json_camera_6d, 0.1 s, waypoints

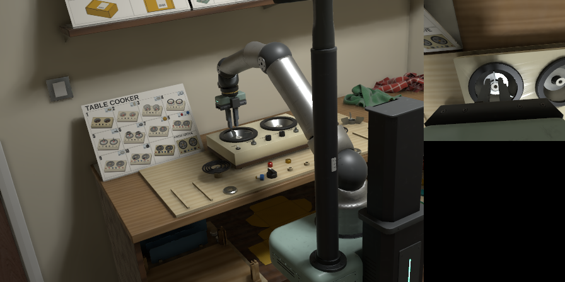R 83 -66 1717, 11 92 37, 89 -26 37, 16. Base. Camera 690, -11 -93 -36
{"arm": {"position": [0.083, -0.066, 1.717], "rotation": [-0.432, -0.287, 0.855, 0.895, -0.256, 0.366], "gripper": 0.016}, "base": [0.000, 0.000, 0.000]}

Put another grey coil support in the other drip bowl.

{"arm": {"position": [0.083, -0.066, 1.718], "rotation": [-0.433, -0.289, 0.854, 0.894, -0.259, 0.365], "gripper": 0.016}, "base": [-0.001, -0.071, 0.000]}
